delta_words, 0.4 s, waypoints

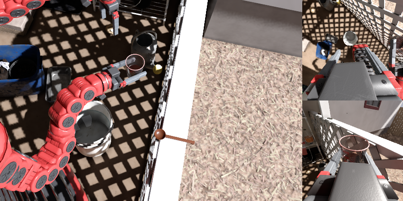R 26 1006 629, 79 24 57, 59 0 -81, 62. L -86 957 788, 0 100 0, 56 0 -83, 80. Camera 2230, 7 90 44, 100 -8 0

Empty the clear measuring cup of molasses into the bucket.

R left 77 down 81 away 43 ccw 16 close 4 L right 0 tipaway 0
